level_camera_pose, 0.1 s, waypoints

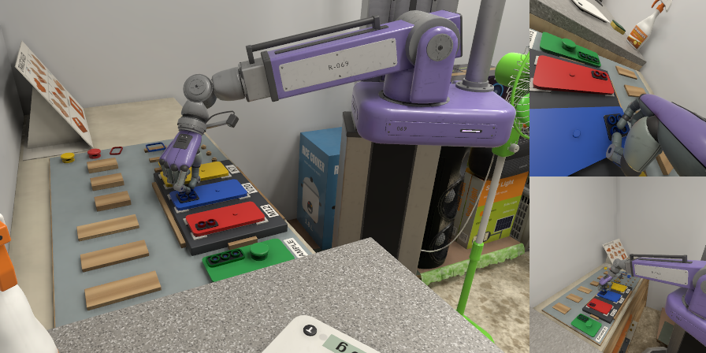R -171 480 869, 0 100 0, -35 0 -94, 0, tips 18 36 104, 19 59 104, 7 33 73, -8 29 66, -17 31 59. Base. Camera 526, 0 45 89, 100 0 0
R457620467500600500465500406000t500500500i500500500m500500500r500500500l500500500 B500500500

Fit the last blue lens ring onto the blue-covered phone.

R457622467500600500465500406000t499504497i501493496m500500498r500500497l501500499
